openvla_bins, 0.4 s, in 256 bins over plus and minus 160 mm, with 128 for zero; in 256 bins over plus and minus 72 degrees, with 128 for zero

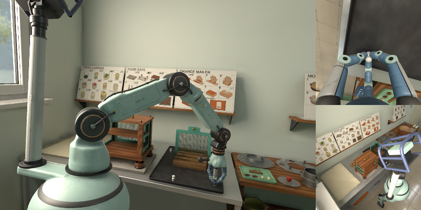R 295 391 972, -5 99 13, 43 -10 90, 7, tips 0 -11 146, 10 6 146, -10 6 146. Base. Camera 533, 5 -99 -14

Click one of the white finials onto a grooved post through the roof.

121 92 128 129 127 128 19 128 128 128 128 128 128 128 128 128 128 128 128
